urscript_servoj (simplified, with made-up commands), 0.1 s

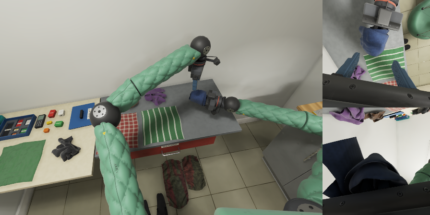R joints 70 67 -73 122 -107 0 -174, 757 -179 946, 59 81 4, -81 59 -6, 8. L joints 106 9 -82 82 -76 102 -50, 753 -180 1052, -1 0 -100, -81 59 1, 75. Torso joints 450. Base. Camera 145 148 1645, 64 -13 -75, -28 -96 -7
right: servoj([1.2237, 1.1685, -1.2784, 2.1355, -1.8740, 0.0035, -3.0342])
right: rq_move(237)
left: servoj([1.8511, 0.1484, -1.4331, 1.4244, -1.3192, 1.7816, -0.8801])
left: rq_move(80)
set_torso([0.450])
set_base([0.000, 0.000, 0.0000])

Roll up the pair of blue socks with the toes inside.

right: servoj([1.2043, 1.1666, -1.2571, 2.1382, -1.8779, 0.0109, -3.0364])
right: rq_move(240)
set_base([0.000, 0.000, 0.0001])
